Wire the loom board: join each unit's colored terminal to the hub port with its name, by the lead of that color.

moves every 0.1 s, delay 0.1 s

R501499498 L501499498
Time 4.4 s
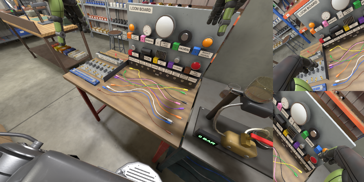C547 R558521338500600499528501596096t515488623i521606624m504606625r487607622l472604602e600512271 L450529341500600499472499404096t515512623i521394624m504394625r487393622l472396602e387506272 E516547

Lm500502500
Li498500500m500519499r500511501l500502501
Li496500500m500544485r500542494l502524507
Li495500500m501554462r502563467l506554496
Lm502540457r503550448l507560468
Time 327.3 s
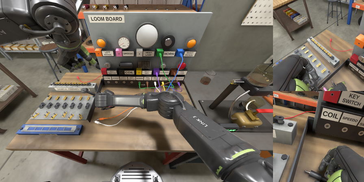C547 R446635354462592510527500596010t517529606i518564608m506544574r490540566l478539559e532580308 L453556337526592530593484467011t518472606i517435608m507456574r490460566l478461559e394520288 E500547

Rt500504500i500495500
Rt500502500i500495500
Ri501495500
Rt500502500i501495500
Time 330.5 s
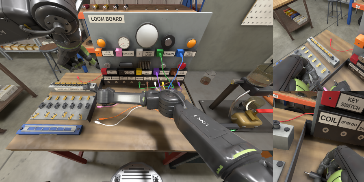C547 R447634357462592510527500596001t518534606i518557608m507544566r490542558l479541553e533579309 L453556337526592530593484467011t518472606i517435608m507456574r490460566l478461559e394520288 E500547

hold
R501500499
R501503499
R500504499
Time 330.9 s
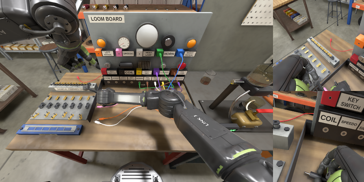C547 R447635357462592510527500596001t518534606i518557608m507544566r490542559l479541553e533579309 L453556337526592530593484467011t518472606i517435608m507456574r490460566l478461559e394520288 E500547

R500504499
R501505499m500500501r500500501
R501506499t500503498i501495498
R501498499t500504498m500501499r500501499l500501499
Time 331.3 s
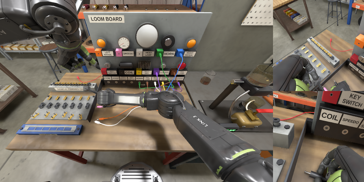C547 R446636358462592510526500596001t518535605i519557607m507544567r490542559l479541553e532580308 L453556337526592530593484467011t518472606i517435608m507456574r490460566l478461559e394520289 E500547

Rt500504499m500501498r500501498
Rm500500497r500501498l500501498
Rm500500498r500501498
hold
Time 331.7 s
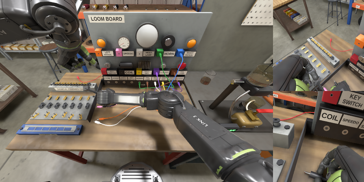C547 R447635357462592510527500596001t518534606i519556608m507544564r490543557l478542552e532579308 L453556337526592530593484467011t518472606i517435608m507456574r490460566l478461559e394520288 E500547

hold
Rt500502499i500497499
Rt500501500i500499500
Rt500499500i500501500
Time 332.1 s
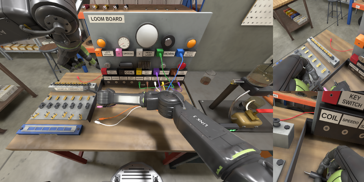C547 R447635357462592510527500596001t518534606i518557608m507545563r490543556l478542551e532579308 L453556337526592530593484467011t518472606i517435608m507456574r490460566l478461559e394520288 E500547

Rt500497500i500503500
Rt500495500i500504500
hold
Rt500499500i499504500m500499502r500499502l500499501
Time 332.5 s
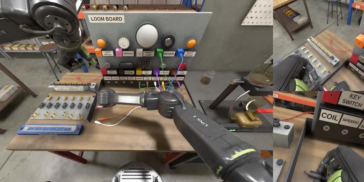C547 R447636357462592510527500596008t518530606i518560608m507545563r490543556l478542551e532579308 L453556337526592530593484467011t518472606i517435608m507456574r490460566l478461559e394520288 E500547

Rt500501500m500499506r500498503l501498503
Rr500497504l501497504
Rm500500506r500499505l500499505
R501499499m500500505
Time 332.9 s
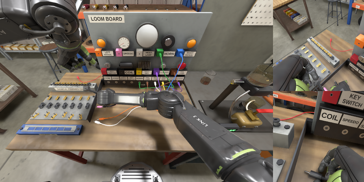C547 R447636357462592510527500596008t518531606i518563608m507543571r490541562l478539556e532579308 L453556337526592530593484467011t518472606i517435608m507456574r490460566l478461559e394520288 E500547

Rr500500504l500500502
Rr500500502l501500502
Rm500500501r500500502
Rr500500502l500500502
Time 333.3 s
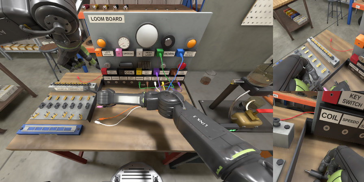C547 R447636357462592510527500596008t518531606i518563608m507543573r490541564l479539558e532579308 L453556337526592530593484467011t518472606i517435608m507456574r490460566l478461559e394520288 E500547

hold
Rt500505500i501494499l500500501
hold
Ri501495500
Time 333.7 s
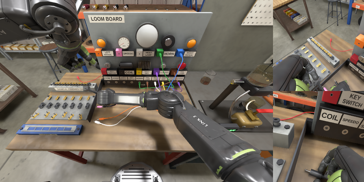C547 R447636357462592510527500596002t518534606i518559608m507543574r490541566l479539560e532579308 L453556337526592530593484467011t518472606i517435608m507456574r490460566l478461559e394520288 E500547

Rt500501500i500501500
Rt500499499i500498499l500500499
R501500499t501502498i501495498m500500498r500500497l500500498
Rt501504497i501493497m500500497l501500497
